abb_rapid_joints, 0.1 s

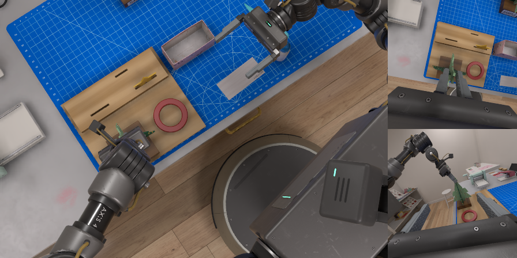R joints 28 38 -16 126 -55 14 -106, 441 -98 266, 13 99 -7, 98 -14 -15, 110. L joints 124 38 -120 129 -62 -5 -15, 498 239 223, 35 -8 -93, -21 -98 0, 18. Torso joints 673. Base. Camera 280 198 1415, 9 -8 -99, -72 -70 -1
T_ROB_R: MoveAbsJ [27.7,38.2,-15.5,126.0,-55.4,13.9,-106.1], vmax, fine, tool0;
T_ROB_R: g_MoveTo 110.0;
T_ROB_L: MoveAbsJ [123.8,38.1,-120.3,129.1,-61.8,-5.2,-14.6], vmax, fine, tool0;
T_ROB_L: g_MoveTo 17.6;
Set_torso [673.3];
Set_base [0.0,0.0,0.0];

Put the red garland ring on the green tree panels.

T_ROB_R: MoveAbsJ [28.1,37.9,-16.3,126.2,-55.8,12.6,-106.0], vmax, fine, tool0;
T_ROB_L: MoveAbsJ [124.9,38.3,-119.9,129.8,-62.3,-4.1,-14.1], vmax, fine, tool0;
T_ROB_L: g_MoveTo 27.6;
